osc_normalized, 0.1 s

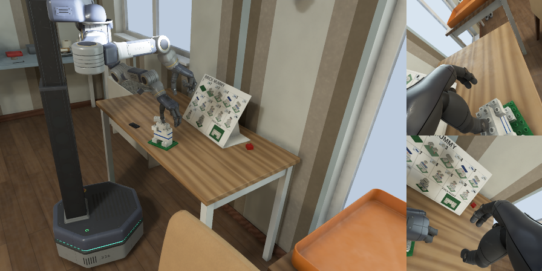R 400 -339 325, 0 0 -100, 99 10 0, 53, tips 15 13 124, 24 81 125, 6 81 125, -10 40 66, -21 39 60. L 373 -247 134, 7 -10 -99, -54 83 -12, 70, tips 13 -4 124, 24 -89 125, 6 -89 125, -10 -40 66, -22 -39 59. Base. Camera -34 -1512 765, 38 80 -46, 92 -40 6

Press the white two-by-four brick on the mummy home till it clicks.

[0.000, 0.000, 0.000, 0.000, 0.000, 0.000, -0.09, 0.000, 0.000, 0.000, 0.000, 0.000, 0.000, 0.000, 0.000, 0.000, 0.000, 0.000, 0.000, 0.000, 0.000, 0.000, 0.001, 0.000, 0.031, 0.000, 0.000, 0.000, -0.39, 0.000, 0.000, 0.000, 0.000, 0.000, 0.000, 0.000, 0.000, 0.000, 0.000, 0.000, 0.000, 0.000, 0.000, 0.000, 0.000, 0.000, 0.000]
